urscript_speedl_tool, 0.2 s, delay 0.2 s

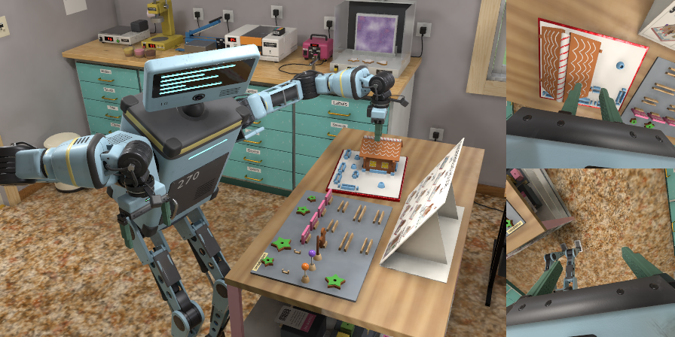R -297 751 1041, 0 100 0, -66 0 -75, 110. L 433 834 1715, 2 100 0, -34 1 -94, 34. Base. Camera 1012, -2 49 87, 100 4 0

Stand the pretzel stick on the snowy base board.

speedl(in_tool([0.000, 0.000, 0.000, 0.00, 0.00, 0.00]), a=5) # right
rq_move(0) # right
speedl(in_tool([-0.036, 0.233, 0.018, -0.02, 0.00, 0.03]), a=5) # left
rq_move(177) # left
set_base([0.000, 0.000, 0.00])
